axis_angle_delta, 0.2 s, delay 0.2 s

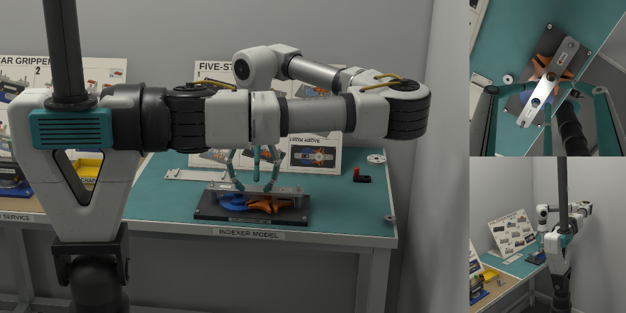R 298 -332 75, -2 0 -100, -99 16 1, 51, tips 0 -32 199, 27 16 200, -27 16 200. Base. Camera -999 -286 766, 90 0 -43, -1 -100 -2

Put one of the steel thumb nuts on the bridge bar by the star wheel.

position: -1.8 -8.0 3.8; rotation: 0.00 0.00 1.00 20.9; gripper: 4.0; thumb: 0.0 0.5 0.0; index: -0.4 -0.2 0.0; middle: 0.3 -0.2 0.0
base: 0.0 0.0 0.0
